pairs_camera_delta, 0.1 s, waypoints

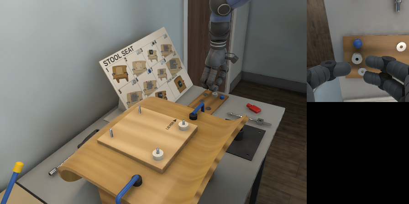R 263 -66 1124, 7 84 54, -68 43 -59, 21, tips 0 -23 158, 15 21 160, -15 21 160. Base. Camera 625, -7 -84 -54

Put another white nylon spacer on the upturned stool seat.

position x=+0 y=+8 z=+7 grip=-1 thumb thumb_x=+0 thumb_y=-1 thumb_z=+0 index index_x=+0 index_y=+0 index_z=+0 middle middle_x=+0 middle_y=+0 middle_z=+0 | base forward=+0 left=+0 turn_left=+0.0
